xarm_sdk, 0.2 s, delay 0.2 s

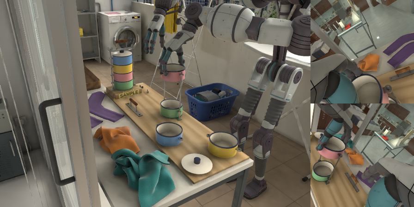R 669 -238 284, 0 1 -100, 87 50 1, 119, tips 21 -14 152, 34 130 153, 9 130 154. L 721 3 251, -1 1 -100, -97 -24 1, 104, tips 21 6 154, 34 -119 155, 9 -119 155. Base. Camera 1352 904 621, -46 -77 -45, -86 51 1
right.set_servo_cartesian([669.1, -238.0, 284.0, 179.6, -0.2, 119.8])
right.set_gripper_position(850)
right.move_thumb(21.2, -13.7, 151.7)
right.move_index(34.0, 129.7, 153.4)
right.move_middle(8.7, 130.1, 154.3)
left.set_servo_cartesian([721.5, 2.8, 250.5, 179.6, 0.4, -76.1])
left.set_gripper_position(743)
left.move_thumb(21.0, 5.7, 154.0)
left.move_index(33.8, -118.6, 154.5)
left.move_middle(8.8, -118.9, 154.8)
base.move(0.0, 0.0, 0.0)

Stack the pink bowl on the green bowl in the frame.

right.set_servo_cartesian([669.2, -237.9, 283.3, 179.6, -0.2, 119.8])
right.move_thumb(21.2, -13.8, 152.2)
right.move_index(34.0, 129.7, 153.7)
right.move_middle(8.7, 130.3, 154.3)
left.set_servo_cartesian([721.8, 2.4, 178.2, 179.6, 0.4, -76.1])
left.set_gripper_position(635)
left.move_thumb(21.0, -17.4, 157.1)
left.move_index(32.7, -104.3, 156.2)
left.move_middle(8.8, -106.3, 154.6)
base.move(-0.1, 0.0, 0.0)
